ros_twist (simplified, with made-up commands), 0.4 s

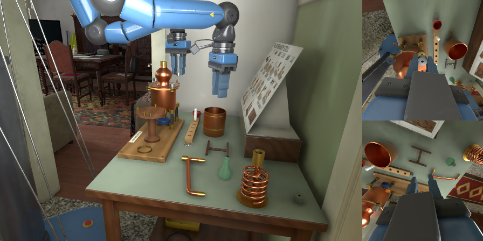R 641 -68 995, 0 -1 -100, 25 -97 1, 30. L 521 196 1017, 3 0 -100, 85 -52 3, 24. Base. Camera 473 -802 1176, 6 93 -35, 100 -6 2

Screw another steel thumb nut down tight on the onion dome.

right_twist: {linear: {x: 0.000, y: 0.000, z: 0.000}, angular: {x: 0.00, y: 0.00, z: 0.00}}
right_gripper: {position: 0.030}
left_twist: {linear: {x: -0.008, y: -0.007, z: -0.005}, angular: {x: -0.01, y: 0.05, z: 0.08}}
left_gripper: {position: 0.000}
cmd_vel: {linear: {x: 0.000, y: 0.000}, angular: {z: 0.000}}
